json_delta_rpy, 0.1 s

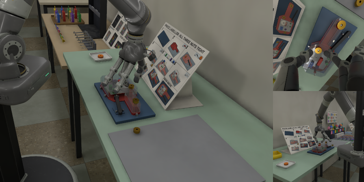R 520 139 962, 0 0 -100, -60 -80 0, 34, tips 0 -30 176, 30 119 162, 0 28 178, -30 125 157. Base. Camera 607 -769 1450, -6 86 -51, 99 12 9

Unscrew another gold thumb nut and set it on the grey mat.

{"arm": {"position": {"x": 0.3, "y": 0.1, "z": -0.4}, "rotation": {"roll": -0.2, "pitch": 0.1, "yaw": -12.7}}}
